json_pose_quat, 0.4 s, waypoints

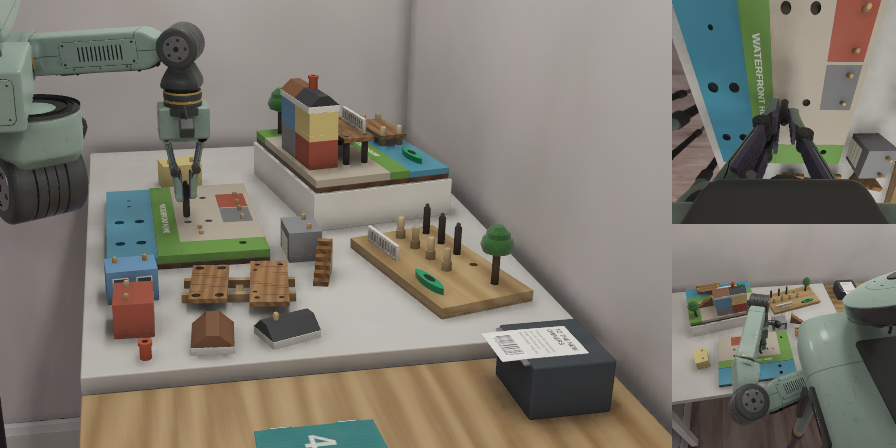R 448 254 86, 0 0 -100, 100 -1 0, 11. Base. Camera 337 -1395 645, 21 91 -36, 98 -22 2
{"arm": {"position": [0.448, 0.254, 0.086], "rotation": [0.003, -0.709, -0.705, 0.000], "gripper": 0.011}, "base": [0.000, 0.000, 0.000]}

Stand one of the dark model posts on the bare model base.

{"arm": {"position": [0.451, 0.250, 0.078], "gripper": 0.007}}
